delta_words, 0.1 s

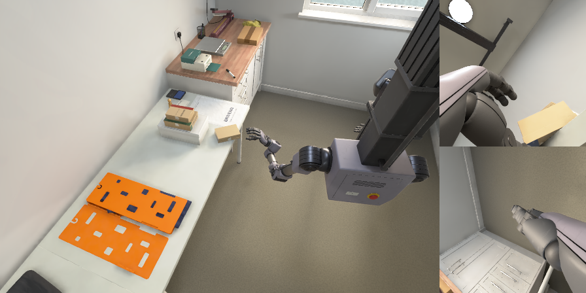R 846 1090 1140, -53 -13 84, 18 95 26, 29, tips 55 104 74, 30 143 97, 5 153 102, -20 145 98, -44 122 85. L 146 1240 1151, -100 0 6, 0 100 0, 70, tips 15 -4 125, 24 -89 125, 5 -89 126, -15 -89 122, -36 -86 109. Base. Camera 1259, -3 76 65, 100 4 0

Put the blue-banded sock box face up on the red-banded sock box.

R right 0 open 1i500500500m500500500r500500500l500501500 L left 22 up 1 tipaway 0 close 7t500497500i500505500m500505500r500505500l501503500 B500500500
